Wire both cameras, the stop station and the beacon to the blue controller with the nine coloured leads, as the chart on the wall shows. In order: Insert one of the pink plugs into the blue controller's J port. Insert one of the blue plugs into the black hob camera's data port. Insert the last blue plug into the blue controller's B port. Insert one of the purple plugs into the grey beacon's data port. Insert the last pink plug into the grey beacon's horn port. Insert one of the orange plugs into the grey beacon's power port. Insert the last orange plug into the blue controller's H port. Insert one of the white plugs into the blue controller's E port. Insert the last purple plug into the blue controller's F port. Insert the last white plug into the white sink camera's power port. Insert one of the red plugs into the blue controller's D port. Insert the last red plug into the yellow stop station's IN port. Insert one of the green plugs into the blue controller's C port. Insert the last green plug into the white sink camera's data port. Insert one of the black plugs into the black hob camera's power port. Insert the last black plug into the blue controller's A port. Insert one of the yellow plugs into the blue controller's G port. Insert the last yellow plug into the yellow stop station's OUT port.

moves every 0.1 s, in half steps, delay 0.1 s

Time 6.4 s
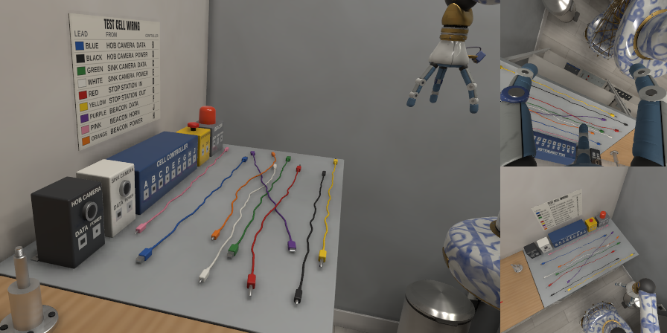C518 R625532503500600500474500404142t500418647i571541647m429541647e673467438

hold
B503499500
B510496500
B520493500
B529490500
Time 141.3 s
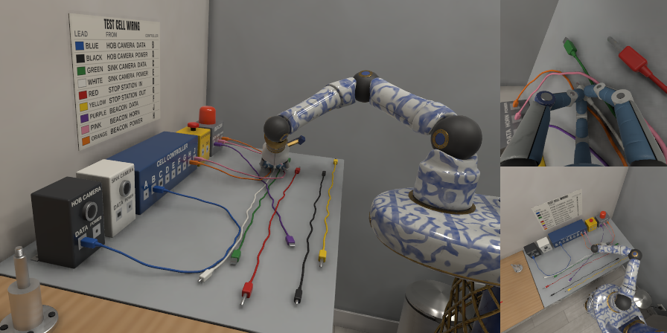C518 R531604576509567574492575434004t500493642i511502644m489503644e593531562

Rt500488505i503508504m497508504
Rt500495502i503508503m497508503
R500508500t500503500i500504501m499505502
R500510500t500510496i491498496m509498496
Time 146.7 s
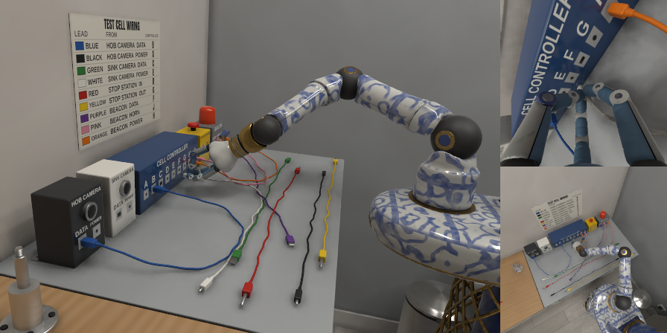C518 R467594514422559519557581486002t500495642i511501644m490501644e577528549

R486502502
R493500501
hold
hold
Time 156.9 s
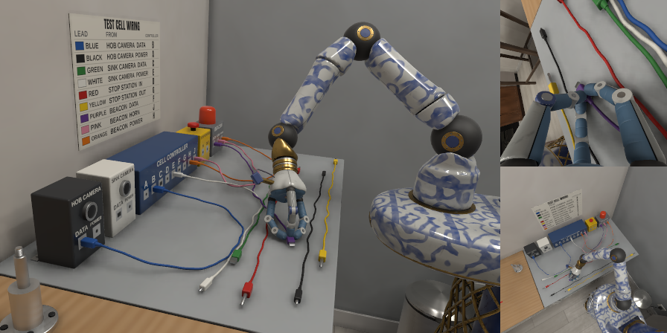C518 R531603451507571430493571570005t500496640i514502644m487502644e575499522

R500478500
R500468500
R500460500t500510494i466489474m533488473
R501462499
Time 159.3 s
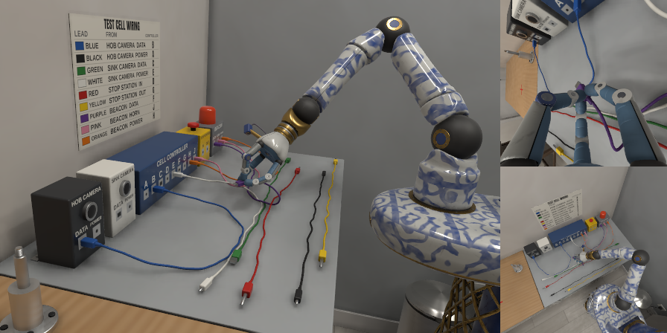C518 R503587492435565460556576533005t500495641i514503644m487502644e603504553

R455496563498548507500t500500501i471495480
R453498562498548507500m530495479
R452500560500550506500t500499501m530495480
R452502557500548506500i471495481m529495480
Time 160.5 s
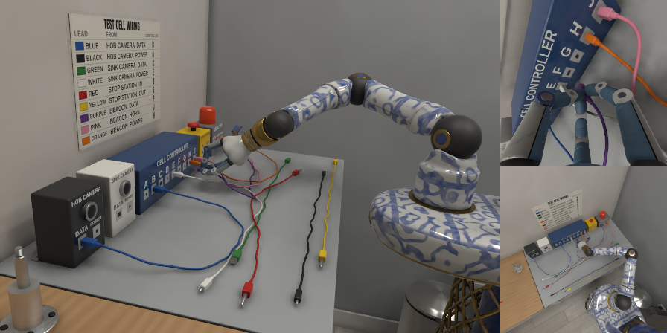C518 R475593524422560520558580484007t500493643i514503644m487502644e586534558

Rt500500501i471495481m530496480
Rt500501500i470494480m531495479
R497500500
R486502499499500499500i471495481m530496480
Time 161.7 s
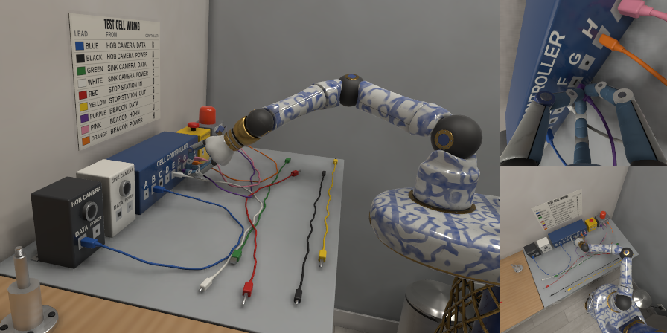C518 R465594525425564518562577484006t500494642i514502644m487502644e579534553

R491500502t500513491i471489480m529489479
Rt500511493i472489482m528489481
R494502503t500510494i474490483m526490482
Rt500509495i475490484m526490483
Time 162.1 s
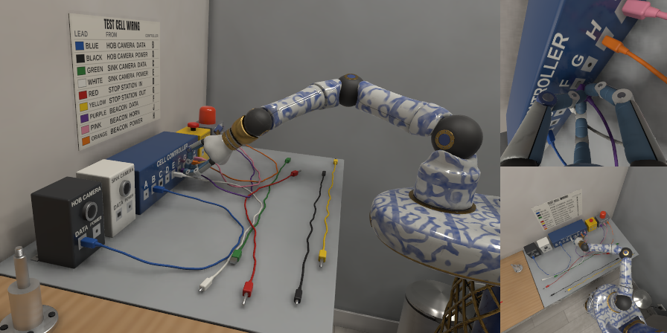C518 R464594525425564518562577484005t500496641i514503644m487502645e579534553

Rt500508495i475491485m525491484
Rt500511493i472489481m528489480
Rt500515489i467486475m533486474
R493502501t500516488i466485473m534485472
R490502501
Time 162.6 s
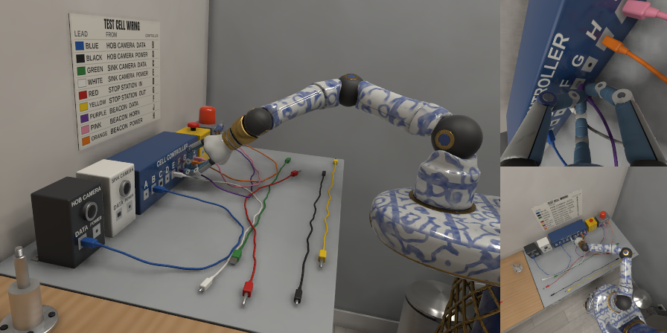C518 R464594525425563518562577484004t500497640i514503644m487502645e579534553

R487502504
R487502504i466485472m535485471
R487500504t500515490
R484504504
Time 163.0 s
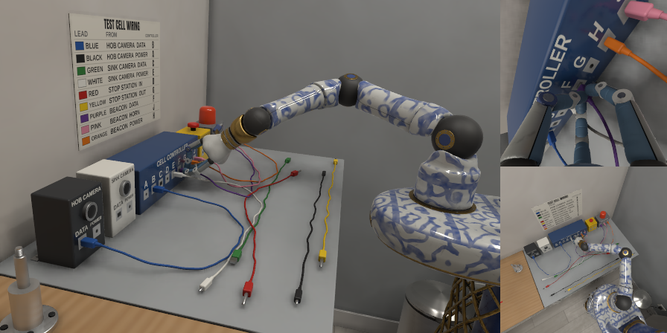C518 R463594525425564518562577484003t500498640i514503644m487502644e578534552

R484508504t500514490
R484508504
hold
hold
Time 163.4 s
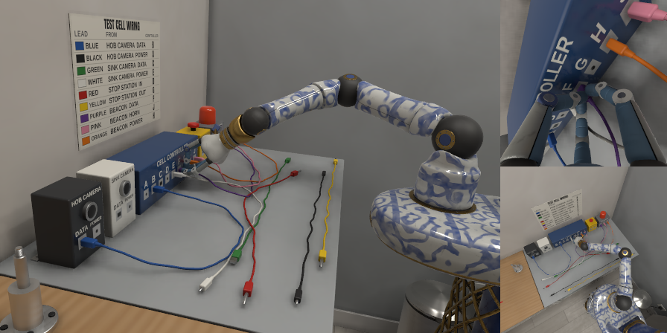C518 R462594525425564518562577484003t500498639i514503644m487503645e578534552

R496502501
R501500499499500499500t500511492i473488481m528487480
R501500499t500504497i490496495m510495495
R501500499t500500499i500501500m500501500
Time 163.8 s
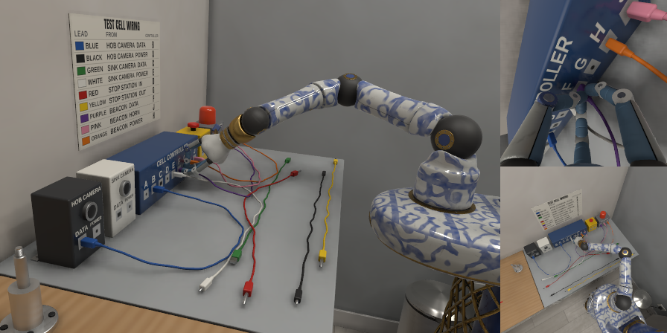C518 R463594525425564518562577484005t500498640i514503645m487503645e578534552

Rt500499500i501501500m499501500
Rt500498500i501501500
Rt500498500i501501499m499501499
Rt500497500i501502499m498502499
hold
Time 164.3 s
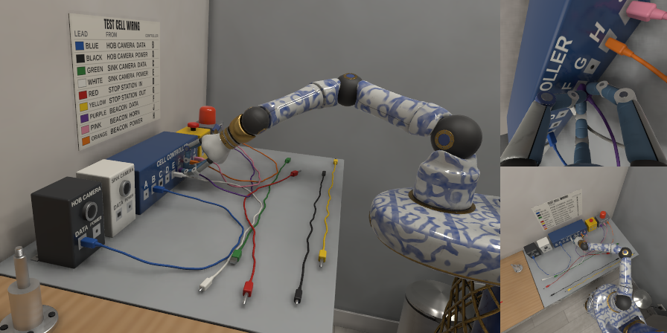C518 R463594525425564518562577484009t500496640i517504645m485503645e578534552

Ri501502500m497503500
Ri500501500
Ri500500501m497503501
R504496499i499499500
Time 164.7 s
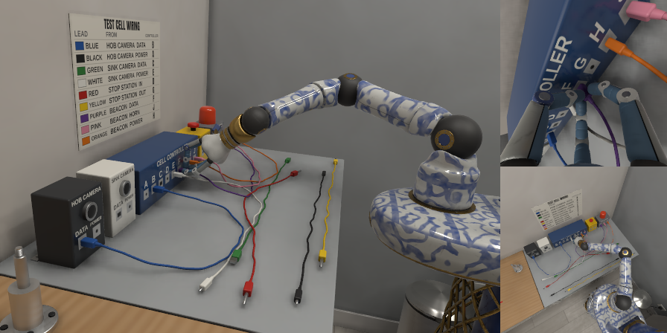C518 R463594525425564518562577484011t500494640i517506644m485505644e578534552

R509490498t500494502i501501501m494505502
R517482495t500488504i503504501m492507502e512492508
R527476494t500486505i504505501m495506502
R530474494t500488504i504505501m498503501
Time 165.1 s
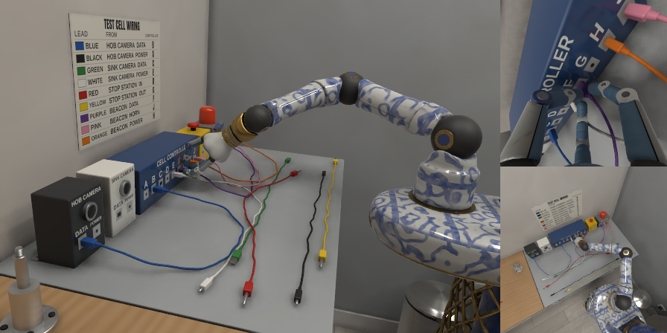C518 R466591524425564518562577484023t500486643i519508645m479510646e581531554

R529478493t500492503m500501501
R519488497i501502501
hold
hold
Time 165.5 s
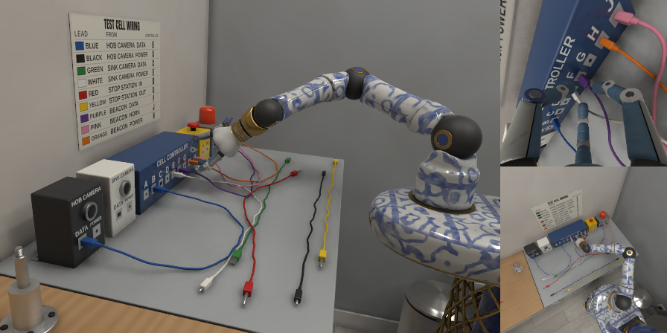C518 R471587523425564518562577484033t500476646i522512646m478512647e584529555

Rt500499500
R502498496500498500500t500496500i502502500m498502500
R508490482500490500500
R516482464500478500500
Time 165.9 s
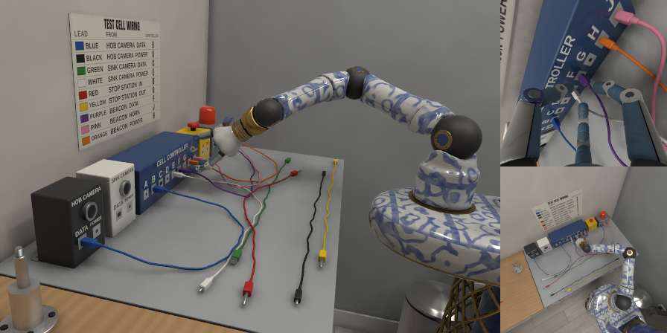C518 R471587522425564517562577485036t500474646i522513647m477513647e584528555

R520484439501470499500
R518490416501466499500i501500500e501492499
R516496399499464499500e492498494
R516500390499462499500e484500488
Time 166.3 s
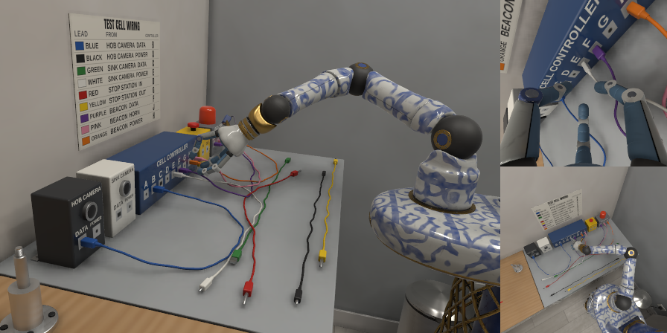C518 R475584507424564500564576500040t500472646i524514647m476514647e586526555

R518502386499462499500e478498482
R517504388500462500500e474502480
R518504389500462500500e471498475
R517504388500462497500e467498470
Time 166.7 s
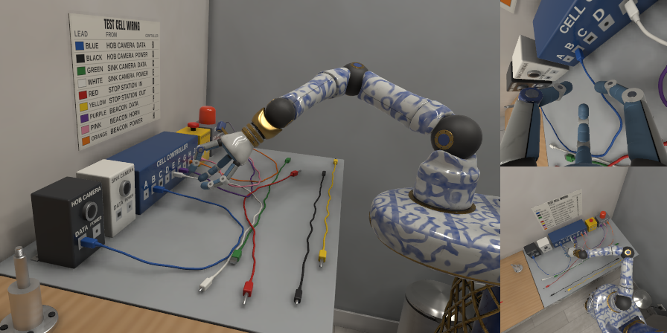C518 R478585482427565479562576518040t500472646i524514647m476514647e581526551

R515504389500462497500e465502467
R515506389499462499500
R517506388500462500500
R515504386500462500500e460506453
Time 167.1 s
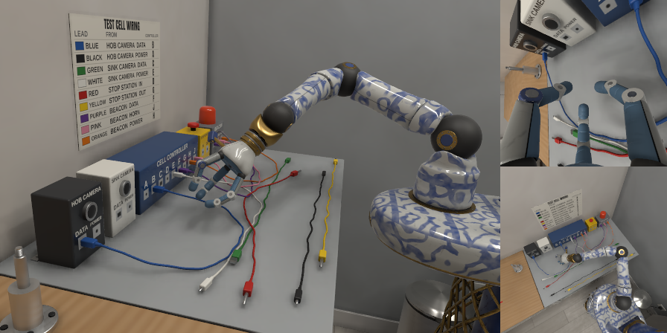C518 R482586454438566458555575537040t500472646i524514647m476514647e571525541

R517506388499462499500e458514451
R515506389499462499500e457520447
R515506389500462500500e456534446
R515508392500462500500e457544444
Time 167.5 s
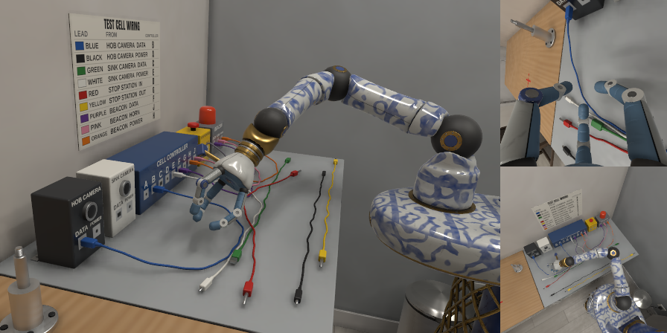C518 R485588428452567443543575551040t500472646i524514647m476514647e561530529

R513514404500466500500e460552444
R511522420500470500500
R507532448500474500500
R503534470500482500500
